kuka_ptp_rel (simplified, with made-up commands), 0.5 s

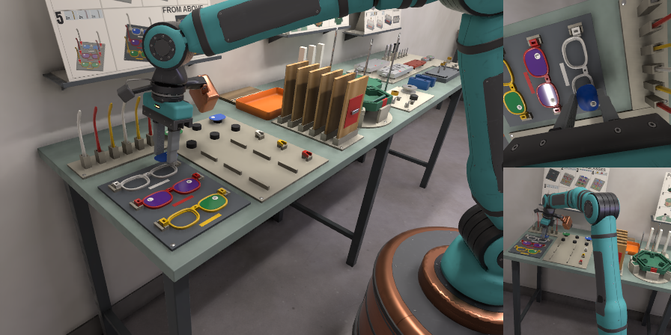R joints 2 20 90 7 65 127, 859 2 808, 8 10 -99, 76 -65 0, 37. Camera 668 658 1173, 0 -86 -51, -100 -4 6

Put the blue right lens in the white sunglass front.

PTP_REL {A1 -0.50, A2 0.26, A3 -0.06, A4 -0.03, A5 -0.27, A6 0.49}
GRIP(30.8)
